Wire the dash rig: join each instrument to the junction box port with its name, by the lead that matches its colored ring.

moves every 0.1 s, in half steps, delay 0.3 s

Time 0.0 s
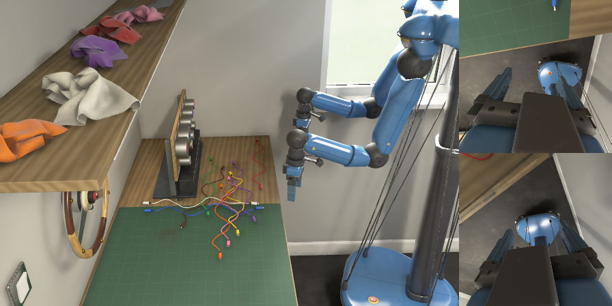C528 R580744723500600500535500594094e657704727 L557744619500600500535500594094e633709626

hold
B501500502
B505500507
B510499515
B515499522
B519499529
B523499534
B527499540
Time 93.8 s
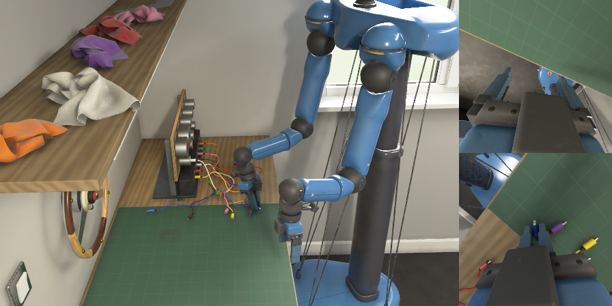C528 R521773637522596483441500420016e573709692 L541744535500600500475500597094e600709585

hold
R500500500500500500483
hold
hold
hold
hold
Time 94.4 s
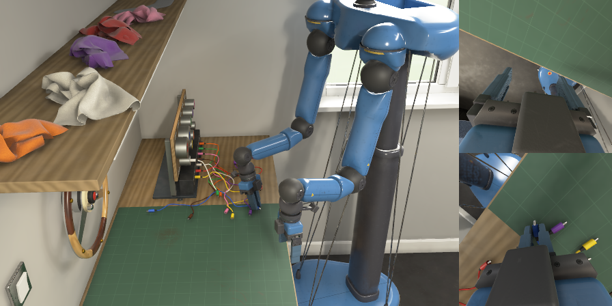C528 R521773637522596483441500420016e573709692 L541744535500600500475500597094e600709585

hold
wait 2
R500478500500502500500
R504456499500508500500
R520438490501520502500
R540428481501532502500
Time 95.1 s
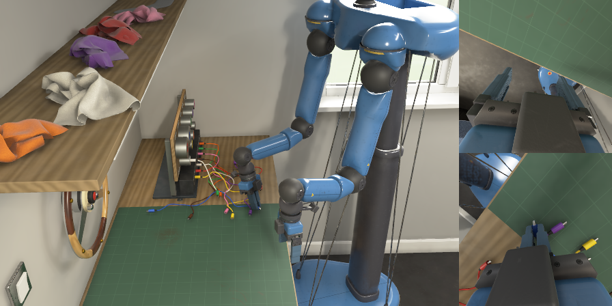C528 R521773637522596483441500420011e573709692 L541744535500600500475500597094e600709585

R566428470498544501500
R586434458496552501500
R597442451496556501500
R597448453498558501500
R582448472498558501500
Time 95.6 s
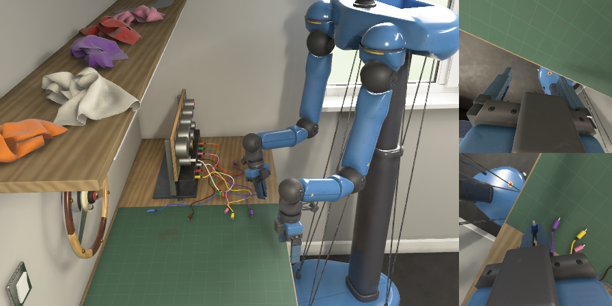C528 R527758634517596479426499432011e581711696 L541744535500600500475500597094e600709585

R551448497498558501500
R488468534499558502500
R429492567499560502500
R401504580501562502500
R396508582501562504500
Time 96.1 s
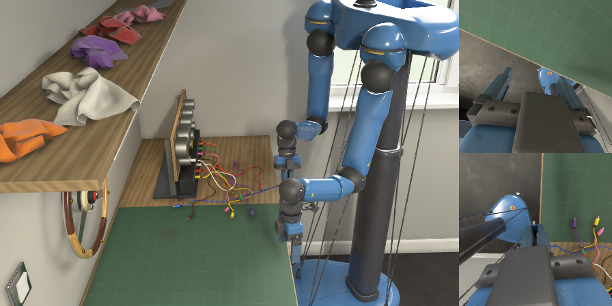C528 R551741625499596472401495486011e591711705 L541744535500600500475500597094e600709585

R395510578502560506500
R395512578503562505500
R394512576503562503500
R393516574505562503500
R391520571505562503500
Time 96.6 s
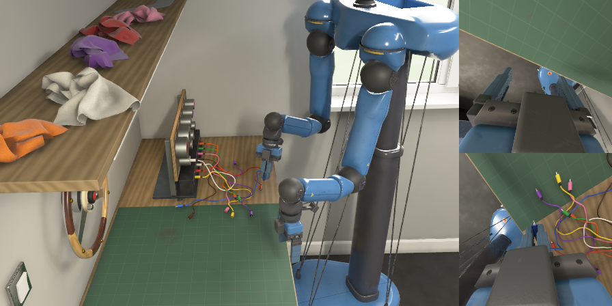C528 R527741645482596477410493543011e595711708 L541744535500600500475500597094e600709585

R388526563505560503500
R389538550505560503500
R389548536505560503500
R394554522503556503500
R400556512503550503500
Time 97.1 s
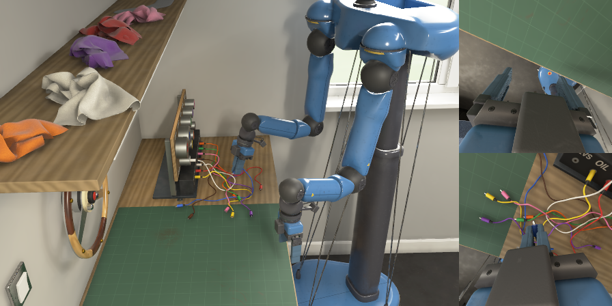C528 R498746665472596494449490586011e584711701 L541744535500600500475500597094e600709585

R416546504502536501500
R434532499502520501500
R454516500501510502500
R473504501
R488500501500500500500
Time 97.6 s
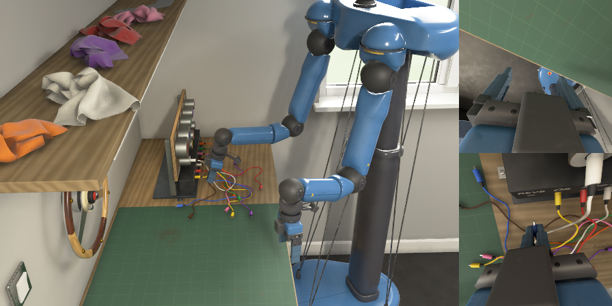C528 R470760670472595512496487599011e561706692 L541744535500600500475500597094e600709585

hold
R499498498
hold
hold
hold
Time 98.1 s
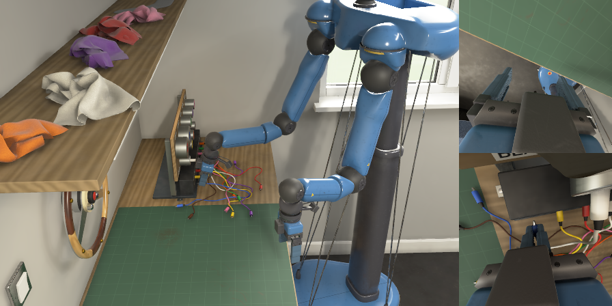C528 R463763671472595513501486599011e555703690 L541744535500600500475500597094e600709585

R494500500
R486500502
R484500502
R485500500
R491498498
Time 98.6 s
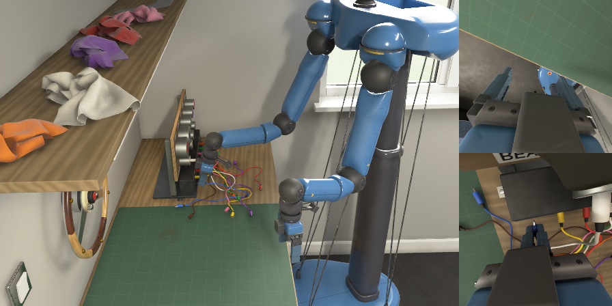C528 R462763670472595513500486599011e554703690 L541744535500600500475500597094e600709585

hold
R498498501
hold
hold
R490498501
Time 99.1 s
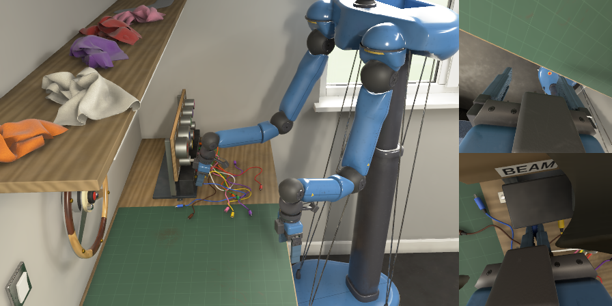C528 R460763670472595513500486599011e551701690 L541744535500600500475500597094e600709585

R482498501
R475498500
R469500500
R469500500
hold
hold
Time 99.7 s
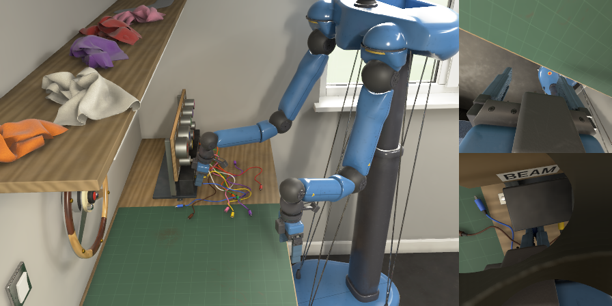C528 R459763670473595514500486599011e549700689 L542744535500600500475500597094e600709585

hold
R490500501
R502500499
R504500499
R504500499
